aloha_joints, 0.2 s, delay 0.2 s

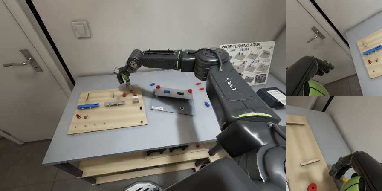R joints 93 31 -104 74 80 -44 27, 642 -137 118, 0 0 -100, 93 38 0, 36, tips 15 21 124, 24 73 126, 6 73 126, -10 40 66, -21 39 60. L joints -1 120 34 124 105 -70 50, 378 274 376, 0 0 -100, -100 0 0, 96, tips 15 12 123, 21 -106 124, 4 -106 125, -13 -107 122, -28 -104 102. Torso joints 402. Base. Head -23 46. Camera 97 -30 573, 64 -27 -72, -39 -92 0
[-0.024, 2.098, 0.594, 2.171, 1.837, -1.230, 0.874, 1.00, 0.015, 0.012, 0.123, 0.021, -0.106, 0.124, 0.004, -0.106, 0.125, -0.013, -0.107, 0.122, -0.028, -0.104, 0.102, 1.626, 0.545, -1.822, 1.285, 1.397, -0.774, 0.478, 0.38, 0.015, 0.021, 0.124, 0.024, 0.073, 0.126, 0.006, 0.073, 0.126, -0.010, 0.040, 0.066, -0.021, 0.039, 0.060, 0.402, 0.000, 0.000, 0.000, -0.400, 0.798]

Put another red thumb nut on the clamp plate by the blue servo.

[-0.023, 2.097, 0.594, 2.172, 1.837, -1.231, 0.873, 1.00, 0.015, 0.012, 0.123, 0.021, -0.106, 0.124, 0.004, -0.106, 0.125, -0.013, -0.107, 0.122, -0.028, -0.104, 0.102, 1.517, 0.491, -1.821, 1.203, 1.351, -0.687, 0.447, 0.38, 0.015, 0.021, 0.124, 0.024, 0.072, 0.126, 0.006, 0.073, 0.126, -0.010, 0.041, 0.065, -0.021, 0.039, 0.060, 0.402, 0.000, 0.000, 0.000, -0.400, 0.798]
